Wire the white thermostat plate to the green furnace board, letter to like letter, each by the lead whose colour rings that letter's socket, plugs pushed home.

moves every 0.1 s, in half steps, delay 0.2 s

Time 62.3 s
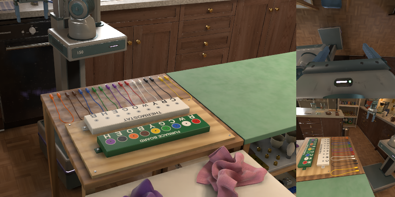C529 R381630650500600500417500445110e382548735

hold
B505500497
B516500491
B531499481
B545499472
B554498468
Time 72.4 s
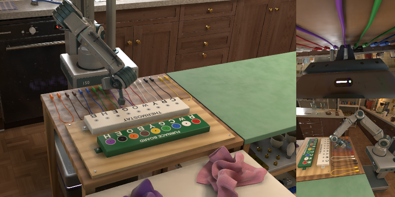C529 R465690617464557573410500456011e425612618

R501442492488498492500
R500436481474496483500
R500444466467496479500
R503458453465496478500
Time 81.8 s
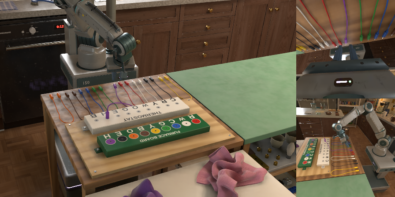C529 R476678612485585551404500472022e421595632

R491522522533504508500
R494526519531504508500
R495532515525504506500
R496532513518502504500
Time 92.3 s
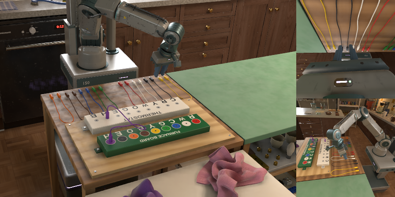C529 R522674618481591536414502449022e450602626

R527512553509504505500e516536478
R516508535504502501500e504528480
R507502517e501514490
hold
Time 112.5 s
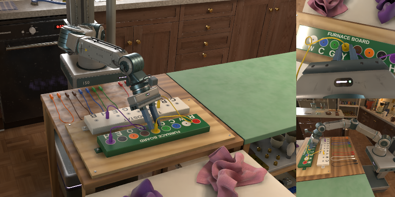C529 R516679522540582459428500430022e430634608

R494488506
R487468515
R475448526
R465438537
R453438554509502505500
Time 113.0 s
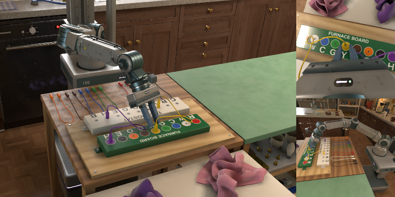C529 R515676524540582459428500430022e428632609

R440446571524506516500
R433462586534508524500
R430482595538510527500
R427498598538512527500
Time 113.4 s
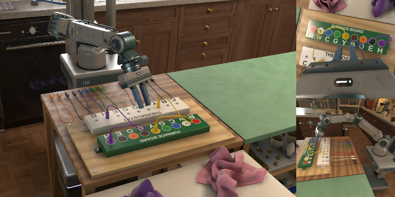C529 R503662537532589467426502433022e419618616

R427508598540512527500
R427518596540510527500
R428526595540510527500e477494512
R430532595540510527500
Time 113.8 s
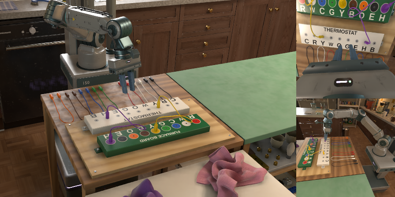C529 R489662556515598487421504439022e415612621

R430534593540510527500
R431534591540512527500
R434534588538510525500
R439530579534510524500
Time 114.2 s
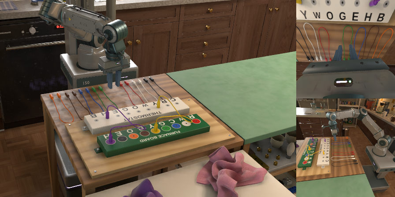C529 R474668576495599515416504447022e410610624

R446526569529508520500
R459522556522506516500
R467518544514504509500
R478510529
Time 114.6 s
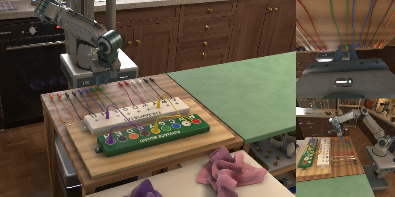C529 R459676594480589541411501454022e404610626

R492504512502500501500
R499500502
hold
hold
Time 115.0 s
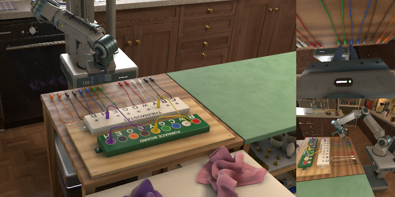C529 R455678599478587545410500455022e402610627

hold
R499502502502500501500
R496508511513500506500
R493514521525498512500e524514478
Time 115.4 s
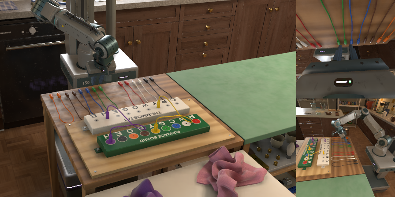C529 R455678600478586545411500455022e402610627

R492518525531498516500e536506480
R490518526531498516500e540502481
R490520524529498515500e538510479
R491524520529498515500e531522476
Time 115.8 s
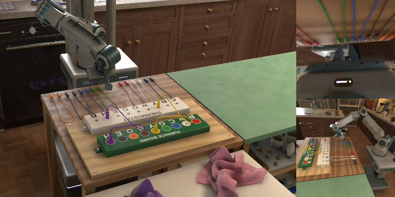C529 R454681604470575559411500455022e406612624

R492530518524500512500
R495534515515500507500
R497532510507500504500
R499526504
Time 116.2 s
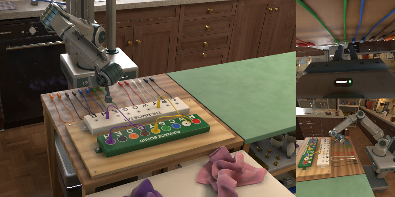C529 R452687609463558572411500454022e413617618

R500514500
hold
hold
R500502500498500499478
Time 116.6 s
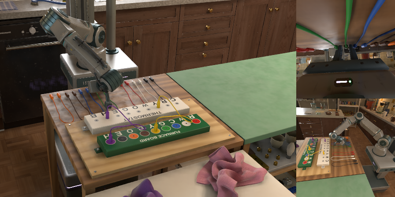C529 R452690609462557573411500454022e413620617

hold
hold
hold
R498490499
R498468499
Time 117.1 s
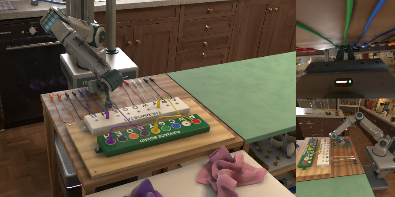C529 R452690609462557573411500454011e413620617

R503448497490502499500
R507440490474508496500
R513442479463512492500
R521452467458514493500
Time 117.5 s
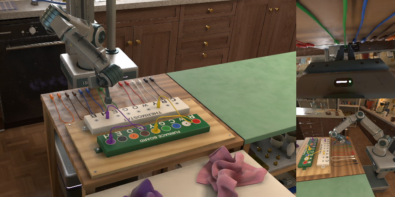C529 R452685609463560571411499455011e412615619

R529466457458514493500
R535478450458514493500
R535486448456514492500
R535492448456514492500
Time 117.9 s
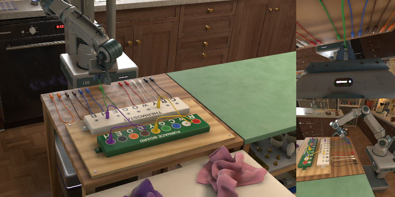C529 R456674602473580553407492465011e411603629

R533492448456514494500
R534492446458512495500
R536492446458512493500
R536492446456514492500
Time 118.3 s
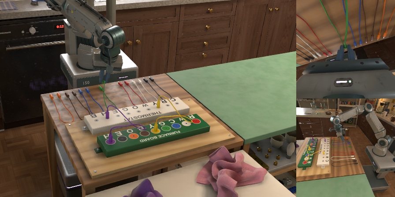C529 R465672589482595524403487480011e414595635

R535492448456514492500
R535492448456512492500
R536492446456512492500
R536492446456514492500
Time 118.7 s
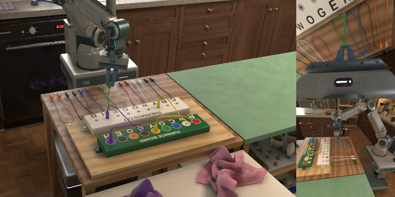C529 R472670579488599498401487492011e416591638

R536492446456514492500
R534492446456514494500e541478517
R536492446458512495500e545484510
R539496445462512494500e540498494
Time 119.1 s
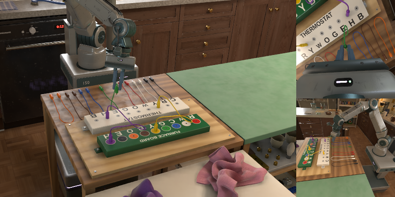C529 R480669568491594467400493505011e422587642

R534508446474510496500e523522467
R532522447488504498500e511544447
R524534457e501550444
R514534475e497540457
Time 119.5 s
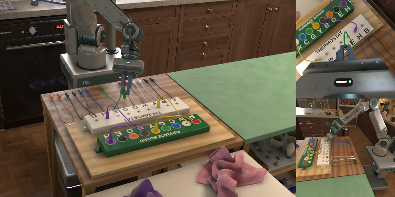C529 R488668556491583445401500515011e430587640

R506524489e499522477
R501510496e501508492
Re501502498
hold
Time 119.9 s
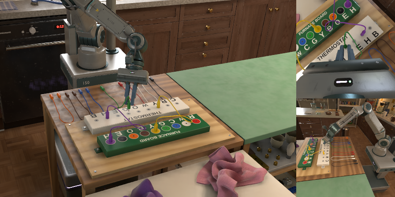C529 R491675549491582444401500515011e430595630

hold
R500500500
hold
hold
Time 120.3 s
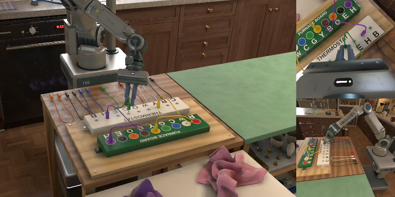C529 R491675549491582444401500515011e430595630

R500502500
R499506502
R499510502
R497510501
R500512500
R500512500
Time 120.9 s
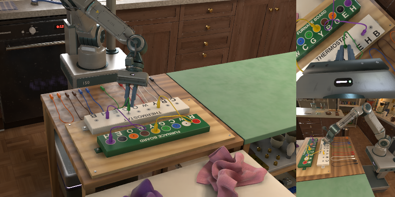C529 R491677550491582444401500515011e430596630

R500512500
R500514500500500500500
R500516500
R500516500
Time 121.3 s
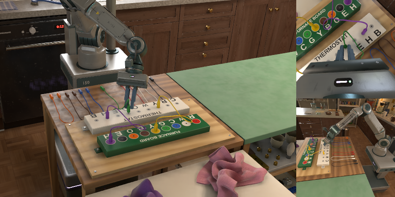C529 R491678550491582443401500515011e430597629

R500520500
R500524500e494516487
R498524499e488522484
R498526499e487522481
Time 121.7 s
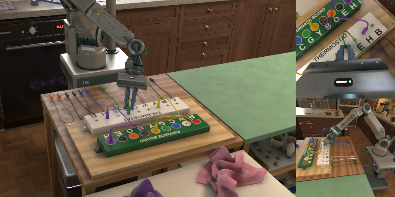C529 R491680550491581442401500515011e430597628

R501502498500500500500e500500500
R500502500504500501500
hold
hold
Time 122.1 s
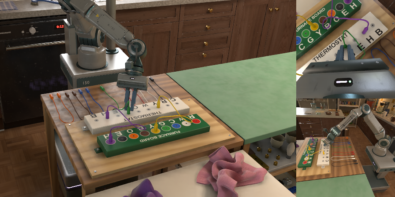C529 R491680550491581442401500515011e429598628

hold
hold
R500498500503500499500
R500494500
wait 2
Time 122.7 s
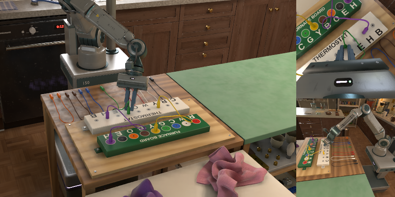C529 R491680550491582443401500515011e429598628

R499498502
hold
R499498502500500500500
hold
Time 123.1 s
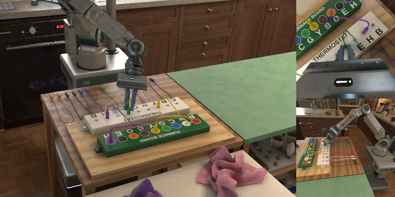C529 R491680550492582443401500515011e429598628

R500500500
hold
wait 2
R500500500500500500511
hold
